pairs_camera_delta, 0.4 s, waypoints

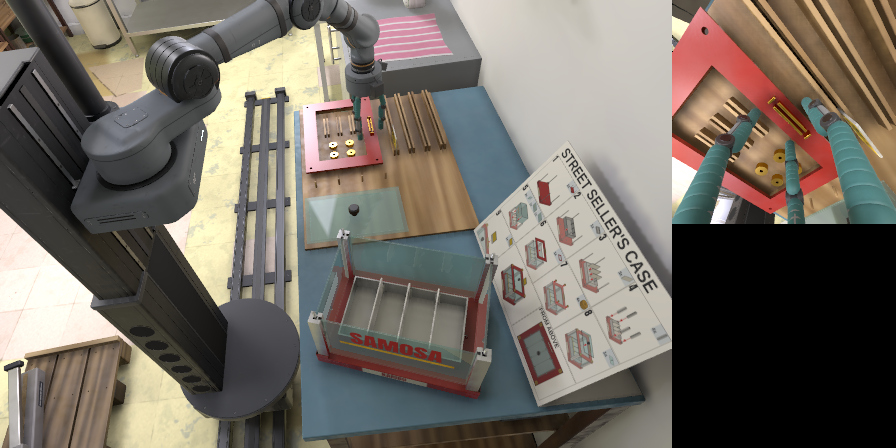R 92 -296 1316, 9 63 77, 99 -12 -3, 74. Base. Camera 875, -10 -62 -77

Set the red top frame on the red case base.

position x=+1 y=+3 z=+5 rotation rx=+0.3 ry=+0.2 rz=-0.3
